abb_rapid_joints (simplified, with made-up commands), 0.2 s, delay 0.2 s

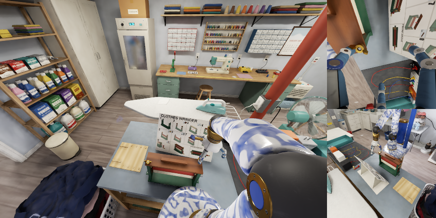R joints 44 -7 39 134 -1 45 37, 367 -35 1065, 11 -10 -99, 74 -65 15, 134, tips 0 -73 147, 66 38 146, -65 38 147. Torso joints 589. Base. Camera 24 163 1624, 77 11 -63, 14 -99 0
MoveAbsJ [43.9,-7.1,39.4,134.1,-0.8,44.6,37.4], v10, fine, tool0;
g_MoveTo 133.7;
Set_thumb [0.0,-73.4,147.3];
Set_index [65.5,37.9,146.3];
Set_middle [-65.2,37.9,146.7];
Set_torso [588.8];
Set_base [0.0,0.0,0.0];

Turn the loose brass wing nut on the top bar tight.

MoveAbsJ [43.4,0.1,42.5,128.2,-7.6,45.6,45.6], v150, fine, tool0;
g_MoveTo 137.6;
Set_thumb [0.0,-77.4,146.2];
Set_index [65.9,38.4,147.0];
Set_middle [-66.2,37.9,146.7];
Set_base [0.2,0.0,0.0];
